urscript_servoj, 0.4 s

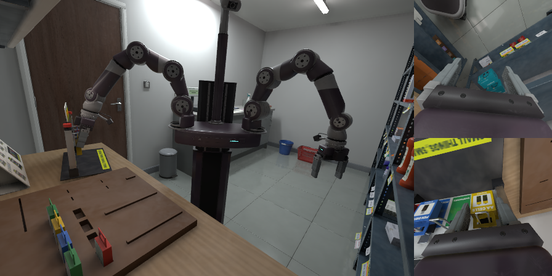R joints 83 17 38 88 25 20 -47, 147 -640 143, 18 -30 -94, 85 52 0, 59. L joints 43 15 39 95 0 31 -43, 322 432 116, 0 0 -100, 0 100 0, 94. Torso joints 770. Base. Camera 989 -123 438, -96 7 -28, 5 100 7
servoj([1.4516, 0.2905, 0.6699, 1.5306, 0.4334, 0.3519, -0.8157]) # right
rq_move(94) # right
servoj([0.7503, 0.2532, 0.6799, 1.6655, -0.0001, 0.5443, -0.7503]) # left
rq_move(0) # left
set_torso([0.770])
set_base([0.000, 0.000, 0.0000])

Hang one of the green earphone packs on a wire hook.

servoj([1.4857, 0.0885, 0.6685, 1.6923, 0.4163, 0.4025, -0.8289]) # right
set_base([0.000, 0.000, -0.0004])
